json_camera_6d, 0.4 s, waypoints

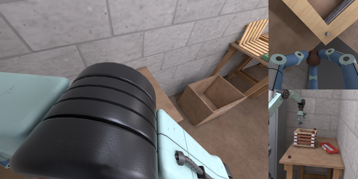R -368 216 395, -1 61 80, 60 64 -48, 25, tips 0 -20 146, 18 10 146, -18 11 146. Base. Head -13 53. Camera 682, 0 -61 -80
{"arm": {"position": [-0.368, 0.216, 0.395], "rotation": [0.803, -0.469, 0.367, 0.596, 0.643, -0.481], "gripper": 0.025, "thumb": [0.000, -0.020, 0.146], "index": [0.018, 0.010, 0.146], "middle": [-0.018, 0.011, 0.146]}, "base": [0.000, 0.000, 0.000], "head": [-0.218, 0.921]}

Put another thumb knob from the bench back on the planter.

{"arm": {"position": [-0.324, 0.215, 0.421], "rotation": [0.411, -0.726, 0.551, 0.912, 0.330, -0.244], "gripper": 0.010, "thumb": [0.000, -0.010, 0.142], "index": [0.006, 0.004, 0.140], "middle": [-0.005, 0.003, 0.140]}, "base": [0.000, 0.000, 0.000], "head": [-0.219, 0.920]}
